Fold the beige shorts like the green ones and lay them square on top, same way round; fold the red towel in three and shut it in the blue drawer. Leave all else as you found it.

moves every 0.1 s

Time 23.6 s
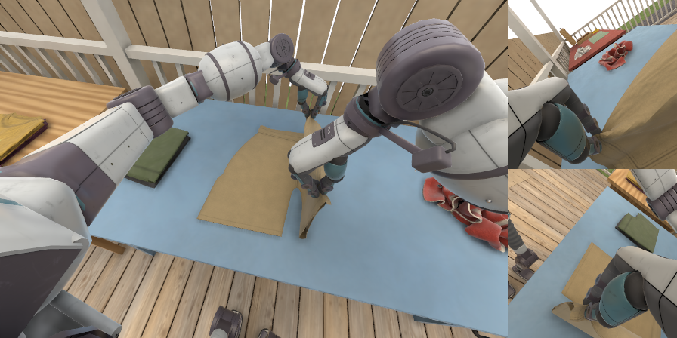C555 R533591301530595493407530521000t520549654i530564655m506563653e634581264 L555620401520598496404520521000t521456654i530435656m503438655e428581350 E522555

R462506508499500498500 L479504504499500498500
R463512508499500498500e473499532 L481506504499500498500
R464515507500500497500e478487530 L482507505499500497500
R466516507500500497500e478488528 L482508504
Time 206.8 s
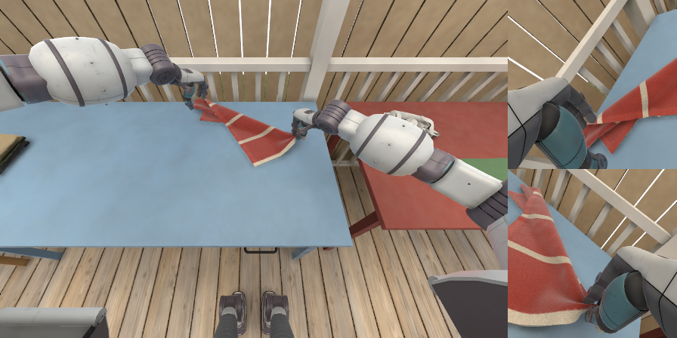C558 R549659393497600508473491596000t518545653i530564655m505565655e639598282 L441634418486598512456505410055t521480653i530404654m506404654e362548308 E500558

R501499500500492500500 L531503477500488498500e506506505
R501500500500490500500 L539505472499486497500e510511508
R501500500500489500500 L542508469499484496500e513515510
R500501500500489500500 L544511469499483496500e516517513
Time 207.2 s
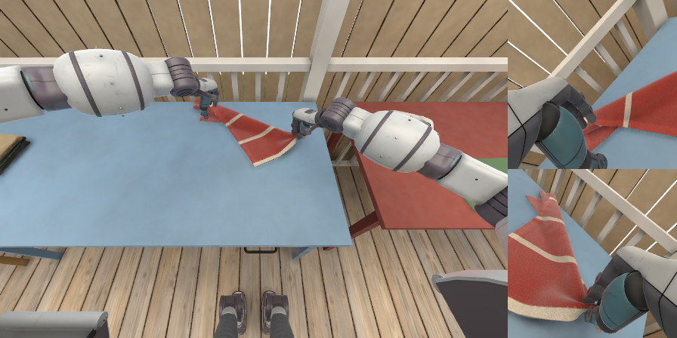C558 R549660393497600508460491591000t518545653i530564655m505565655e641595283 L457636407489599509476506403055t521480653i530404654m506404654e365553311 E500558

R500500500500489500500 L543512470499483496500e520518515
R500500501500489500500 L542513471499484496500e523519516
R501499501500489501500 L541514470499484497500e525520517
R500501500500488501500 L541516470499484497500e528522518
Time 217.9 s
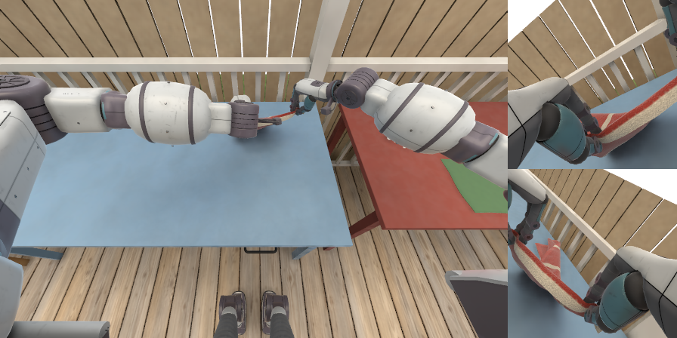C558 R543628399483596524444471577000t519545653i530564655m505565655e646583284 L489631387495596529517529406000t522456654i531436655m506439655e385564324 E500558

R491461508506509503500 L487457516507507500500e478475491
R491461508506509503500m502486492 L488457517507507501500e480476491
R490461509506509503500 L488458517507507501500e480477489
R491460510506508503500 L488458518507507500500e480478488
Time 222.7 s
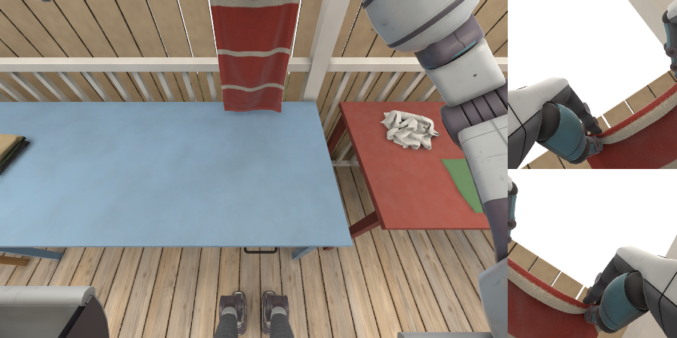C558 R528529440487571569486429570000t518545653i530564655m507566656e616568321 L473529440514571569486570430000t522455654i531435655m506439655e370522315 E500558

hold
hold
hold
hold
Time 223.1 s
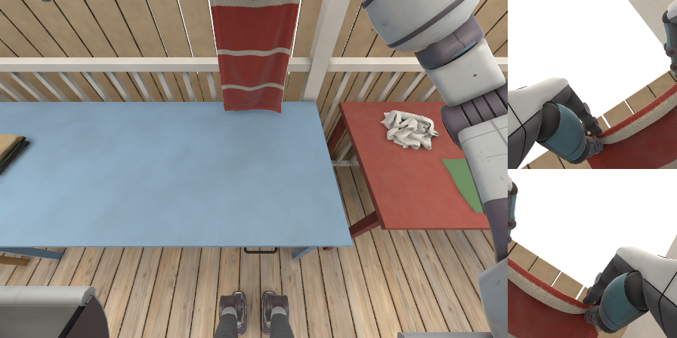C558 R528529440487571569486429570000t518545653i530564655m507566656e616568321 L473529440514571569486570430000t522455654i531435655m506439655e370522315 E500558

hold
hold
hold
hold
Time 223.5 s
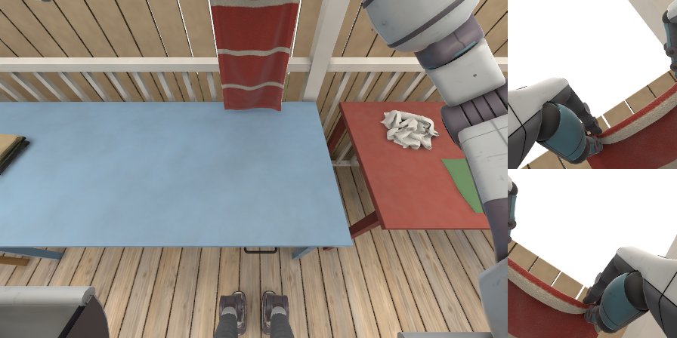C558 R528529440487571569486429570000t518545653i530564655m507566656e616568321 L473529440514571569486570430000t522455654i531435655m506439655e370522315 E500558

hold
hold
hold
hold
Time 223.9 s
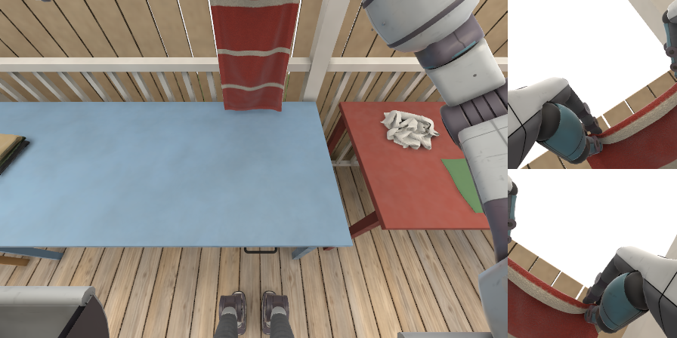C558 R528529440487571569486429570000t518545653i530564655m507566656e616568321 L473529440514571569486570430000t522455654i531435655m506439655e370522315 E500558

hold
hold
hold
hold
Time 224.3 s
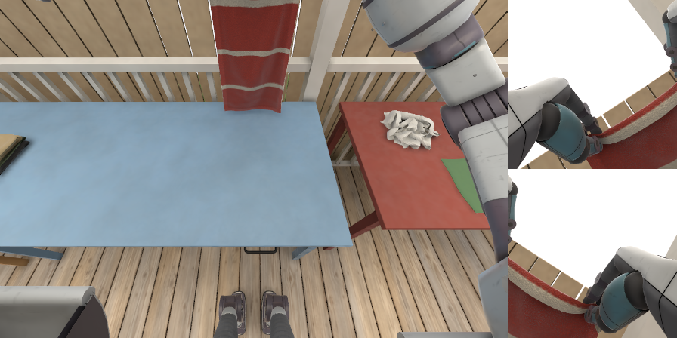C558 R528529440487571569486429570000t518545653i530564655m507566656e616568321 L473529440514571569486570430000t522455654i531435655m506439655e370522315 E500558

hold
hold
hold
hold
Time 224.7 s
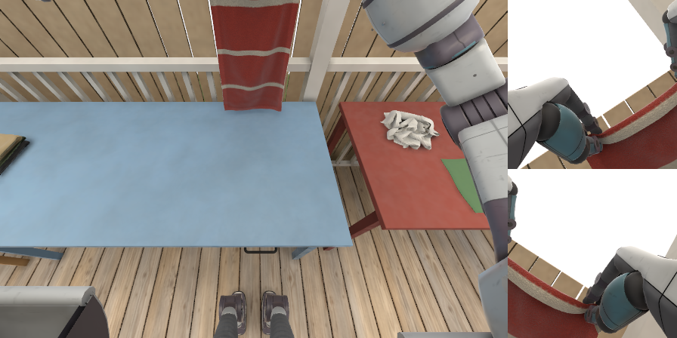C558 R528529440487571569486429570000t518545653i530564655m507566656e616568321 L473529440514571569486570430000t522455654i531435655m506439655e370522315 E500558

hold
hold
hold
hold
hold
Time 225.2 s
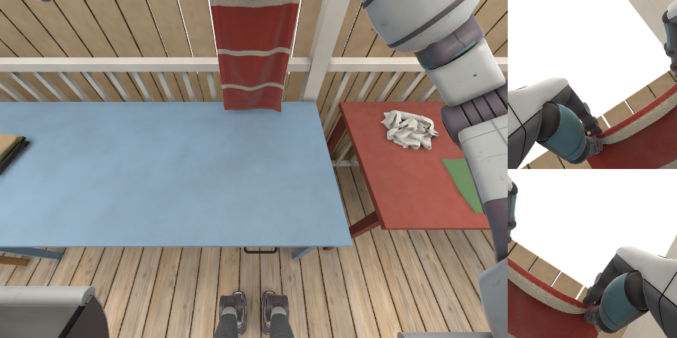C558 R528529440487571569486429570000t518545653i530564655m507566656e616568321 L473529440514571569486570430000t522455654i531435655m506439655e370522315 E500558

hold
hold
hold
hold
hold
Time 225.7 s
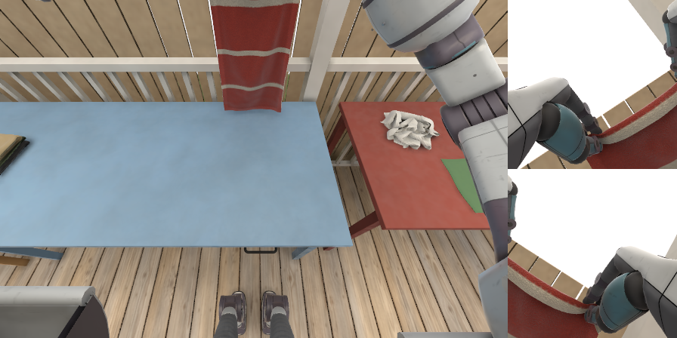C558 R528529440487571569486429570000t518545653i530564655m507566656e616568321 L473529440514571569486570430000t522455654i531435655m506439655e370522315 E500558

hold
hold
hold
hold
hold
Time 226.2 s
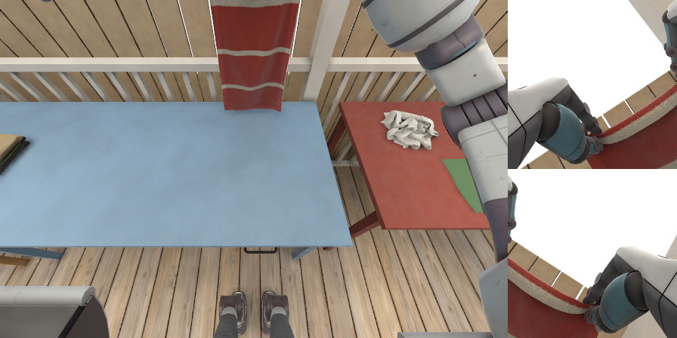C558 R528529440487571569486429570000t518545653i530564655m507566656e616568321 L473529440514571569486570430000t522455654i531435655m506439655e370522315 E500558

hold
hold
hold
hold
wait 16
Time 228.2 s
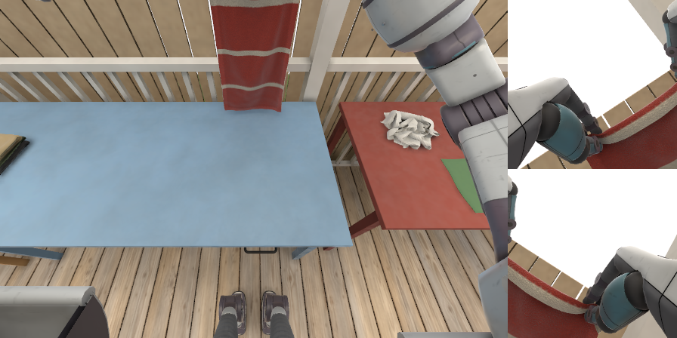C558 R528529440487571569486429570000t518545653i530564655m507566656e616568321 L473529440514571569486570430000t522455654i531435655m506439655e370522315 E500558

R500505498 L499505498
R501512495 L499512495
R502520490499500500500 L499520490499500500500
R502524486498500500500 L499524485
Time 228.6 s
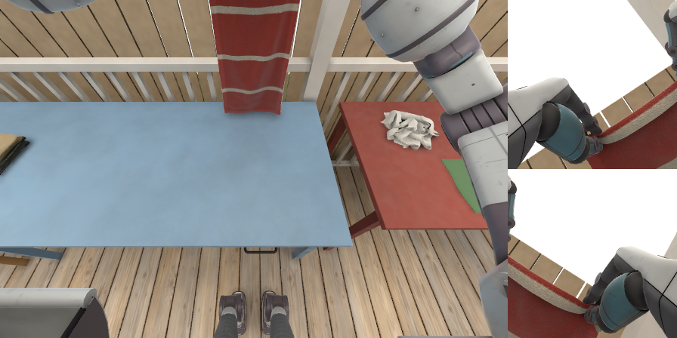C558 R529534437487571569486430570000t518545653i530564655m507566656e618571319 L473534437514572568486570430000t522455654i531435655m506439655e369524314 E500558

R501523481498500500500 L499523481498500500500e491507493
R500521478498500499500 L499521478497500500500e491504492
R500517476497500499500 L500517476497500501500e491502491
R500516474496501499500 L500516473497500501500e491502491
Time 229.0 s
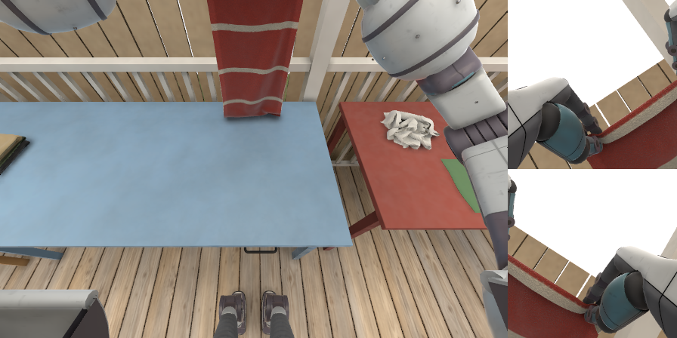C558 R529543428487574566486432572000t518545653i530564655m507565656e622576314 L473543428513574566486568428000t522455654i531435655m506439655e365528311 E500558

R500514471 L500514471497500501500
R500513469497500499500 L500513470497500501500
R501506474497500500500 L500507474497500501500
R500503481e508497494 L500503481
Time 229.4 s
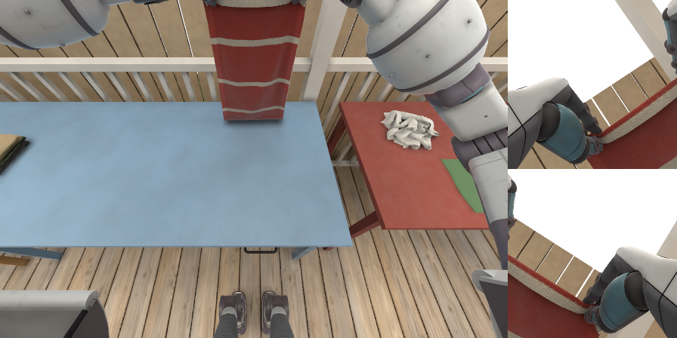C558 R529547416488576564487435575000t518545653i530564655m507565656e626579310 L472547417512576564485565425000t522456654i531435655m506439655e361529307 E500558

R500503491 L500502491
R500501498499499499500
L500501501
hold
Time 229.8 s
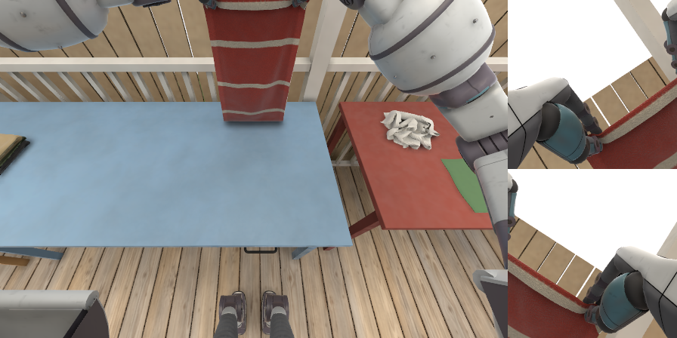C558 R529548415488577563485436575000t518545653i530564655m507565656e627577309 L473548415512577563485564425000t522456654i531435655m506439655e360529306 E500558

hold
hold
R500499499 L500499499
R500499499 L500499499
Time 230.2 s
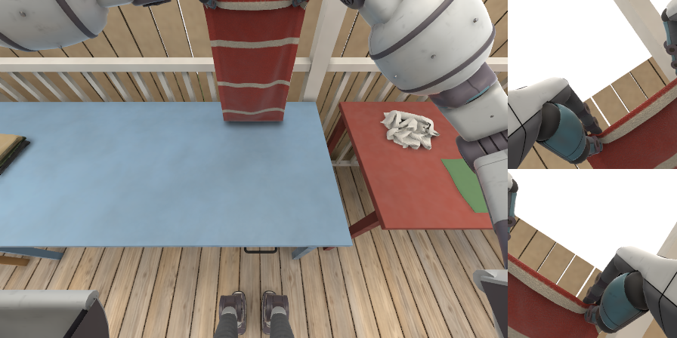C558 R529548415488577563485436575000t518545653i530564655m507565656e627577309 L473547415512577563485564425000t522456654i531435655m506439655e360529306 E500558

hold
hold
hold
hold
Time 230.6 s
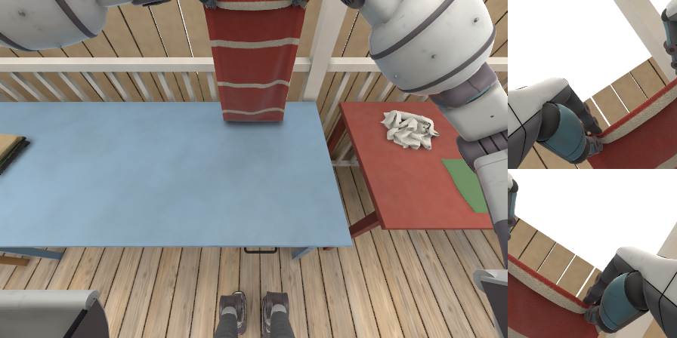C558 R529547415488577563485436575000t518545653i530564655m507565656e627577309 L473547415512577563485564425000t522456654i531435655m506439655e360528306 E500558

hold
B498500500
B489500500
B474500500
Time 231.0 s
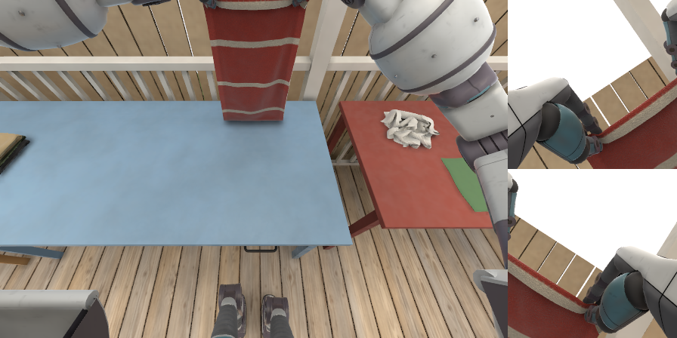C558 R529548414488577562485436576000t518545653i530564655m507565656e627577308 L473548415512577563485564425000t522456654i531435655m506439655e360528305 E500558

B458500500
B449499501
B448499501
B457500501
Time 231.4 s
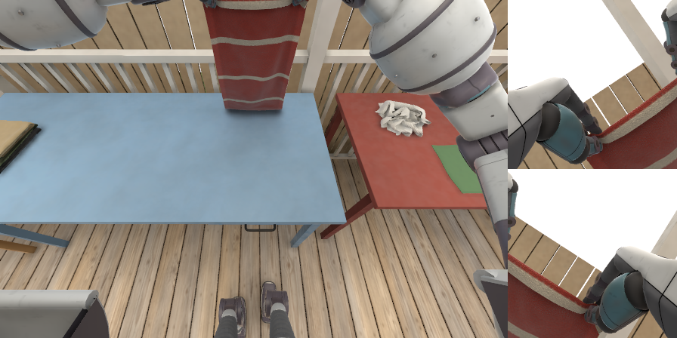C558 R529546415488576564485435575000t518545653i530564655m507565656e628577314 L473546415512576564485565425000t522456654i531435655m506439655e360529311 E500558

B473500500
hold
hold
hold
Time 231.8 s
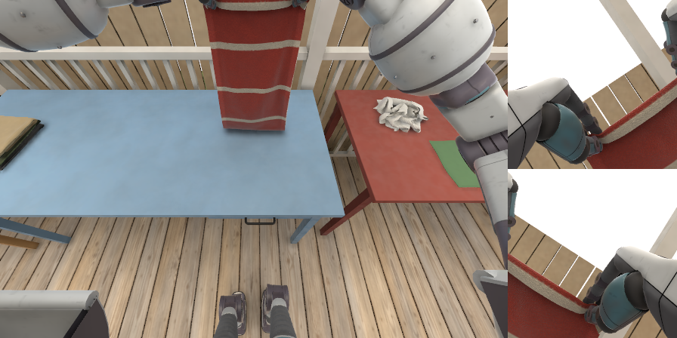C558 R529548415488577563485436576000t518545653i530564655m507566656e627577308 L473548415512577563485564425000t522456654i531435655m506439655e360529305 E500558

hold
hold
hold
hold
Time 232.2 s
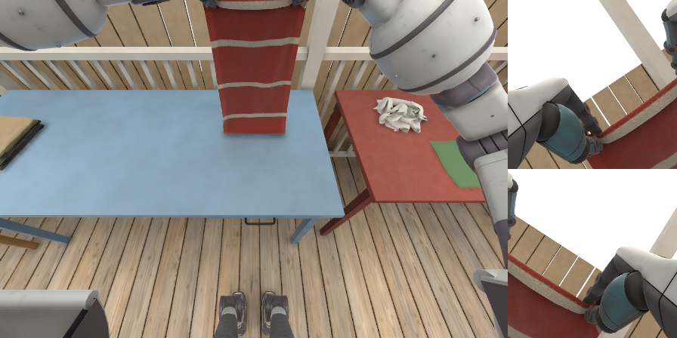C558 R529547415488577563485436575000t518545653i530564655m507566656e628577310 L473547415512576563485565425000t522456654i531435655m506439655e360529307 E500558

hold
hold
hold
R500499498 L500499498
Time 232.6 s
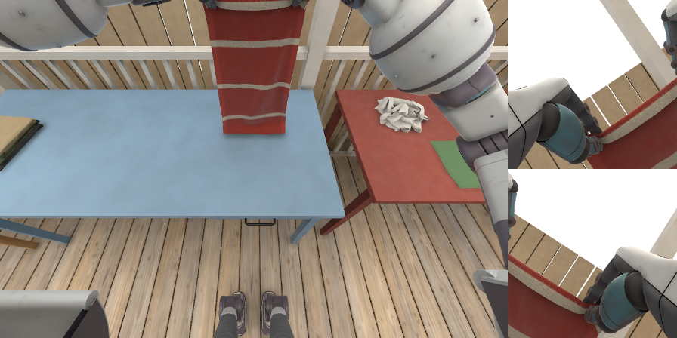C558 R529548415488577563485436575000t518545653i530564655m507566656e627577308 L473548415512577563485564425000t522456654i531435655m506439655e360528306 E500558

hold
hold
hold
hold
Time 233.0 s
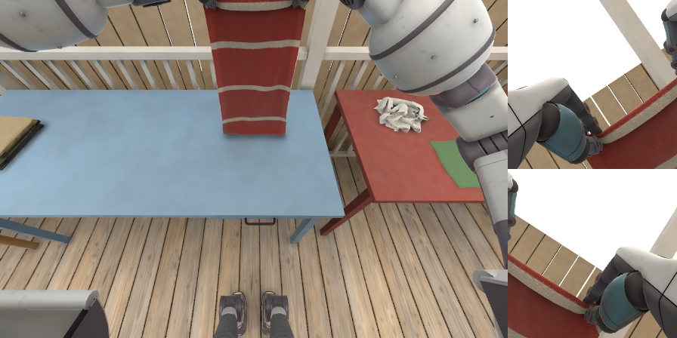C558 R529548415488577563485436575000t518545653i530564655m507566656e628577309 L473548415512577563485564425000t522456654i531435655m506439655e360529306 E500558

hold
hold
hold
hold
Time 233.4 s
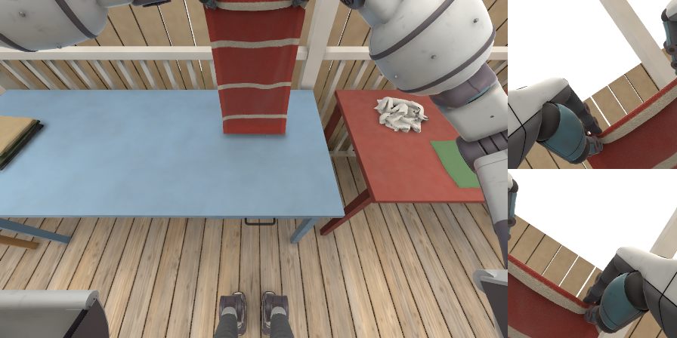C558 R529548415488577563485436575000t518545653i530564655m507566656e627577309 L473548415512577563485564425000t522456654i531435655m506439655e360529306 E500558

hold
hold
hold
hold
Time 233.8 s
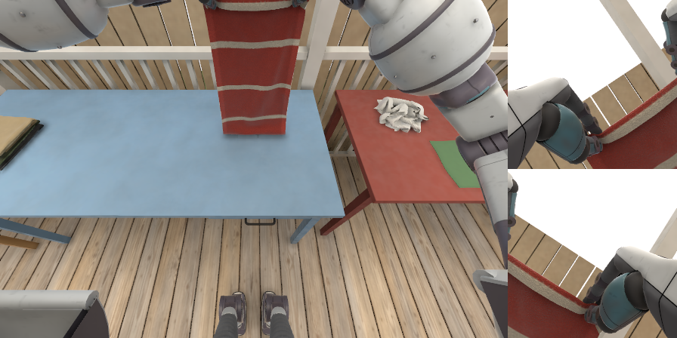C558 R529548415488577563485436575000t518545653i530564655m507566656e628577309 L473548415512577563485564425000t522456654i531435655m506439655e360529306 E500558

hold
hold
hold
hold
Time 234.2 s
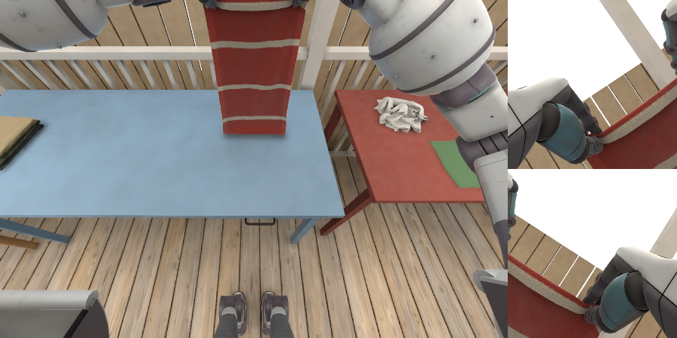C558 R529548415488577563485436575000t518545653i530564655m507566656e628577309 L473548415512577563485564425000t522456654i531435655m506439655e360529306 E500558

hold
hold
hold
hold
